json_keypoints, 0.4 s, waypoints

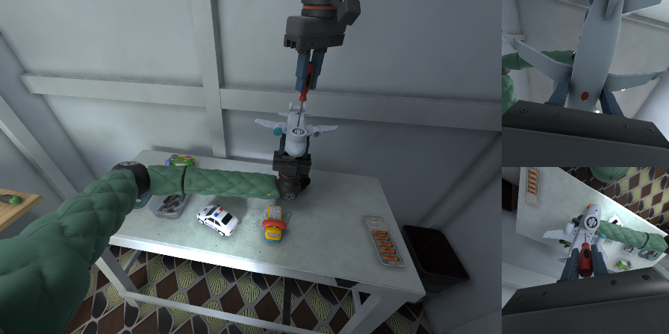R 624 -31 540, 3 2 -100, -61 79 0, 22. L 650 -28 396, 0 0 100, 0 100 0, 51. Base. Head 9 39. Camera 148 13 684, 76 13 -64, 16 -99 0
{"right": {"points": [621.2, -33.0, 660.0, 637.0, -47.6, 540.1, 611.5, -14.8, 540.0]}, "left": {"points": [650.4, -28.5, 275.6, 649.8, 7.5, 395.5, 649.9, -63.8, 395.7]}, "base": [0.0, 0.0, 0.000], "head": [0.165, 0.681]}

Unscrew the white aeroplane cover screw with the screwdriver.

{"right": {"points": [623.8, -33.0, 658.0, 636.9, -31.1, 538.3, 616.6, -31.9, 537.8]}, "left": {"points": [650.2, -28.1, 277.5, 650.1, 2.8, 397.4, 650.1, -58.5, 397.6]}}
